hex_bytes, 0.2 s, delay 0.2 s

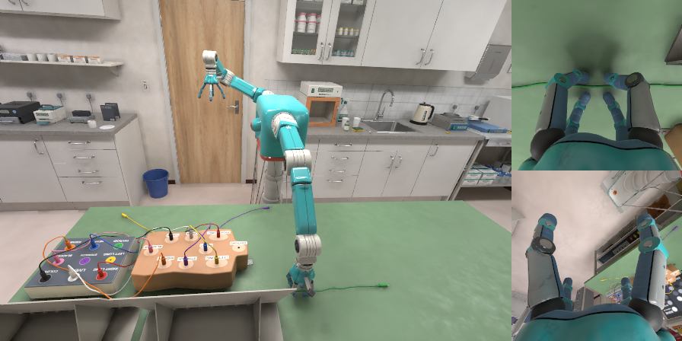R -250 282 1459, 1 100 0, 9 0 -100, 126, tips 0 -73 123, 72 0 123, 0 72 123, -72 0 123. L 190 763 549, 0 100 0, -63 0 -77, 32, tips 0 22 123, 23 0 123, 0 -23 123, -23 0 123. Base. Camera 1625, 2 47 88, 100 -5 0

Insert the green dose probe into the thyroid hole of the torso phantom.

800800800800800800000800800800800800800800800800800800800800800800800800800D778007DC8007EB800800800816800817800800800800800
